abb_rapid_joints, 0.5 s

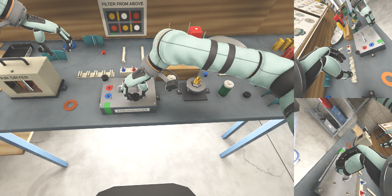R joints 78 42 -61 105 110 -72 6, 435 17 960, -1 -1 -100, 1 100 -1, 20, tips 13 23 104, 20 56 105, 5 56 105. L joints 80 73 -56 84 137 -82 -13, 563 262 1053, -1 0 -100, -45 89 1, 40, tips 13 -13 105, 20 -66 105, 5 -66 105. Torso joints 232. Base. Head -3 46. Camera 145 -3 1347, 59 -3 -81, -5 -100 1
T_ROB_R: MoveAbsJ [78.3,42.3,-61.2,105.1,110.5,-72.1,5.6], vmax, fine, tool0;
T_ROB_R: g_MoveTo 20.4;
T_ROB_R: Set_thumb [12.6,22.6,104.2];
T_ROB_R: Set_index [20.5,55.6,105.2];
T_ROB_R: Set_middle [5.3,55.6,104.8];
T_ROB_L: MoveAbsJ [79.5,72.7,-55.9,83.8,137.4,-82.0,-12.8], vmax, fine, tool0;
T_ROB_L: g_MoveTo 40.1;
T_ROB_L: Set_thumb [13.2,-13.0,104.7];
T_ROB_L: Set_index [19.6,-65.7,105.1];
T_ROB_L: Set_middle [5.2,-65.8,105.2];
Set_torso [232.0];
Set_base [0.0,0.0,0.0];
Set_head [-2.8,45.9];

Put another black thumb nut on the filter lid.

T_ROB_R: MoveAbsJ [83.0,23.8,-64.7,89.3,105.9,-70.4,4.4], vmax, fine, tool0;
T_ROB_R: g_MoveTo 5.5;
T_ROB_R: Set_thumb [13.7,33.6,101.3];
T_ROB_R: Set_index [19.5,49.1,103.5];
T_ROB_R: Set_middle [5.6,51.2,103.1];
T_ROB_L: MoveAbsJ [79.6,72.7,-55.9,83.9,137.4,-82.0,-12.7], vmax, fine, tool0;
T_ROB_L: g_MoveTo 40.6;
T_ROB_L: Set_thumb [13.4,-12.9,104.6];
T_ROB_L: Set_index [19.6,-65.9,105.1];
T_ROB_L: Set_middle [4.6,-66.7,105.1];
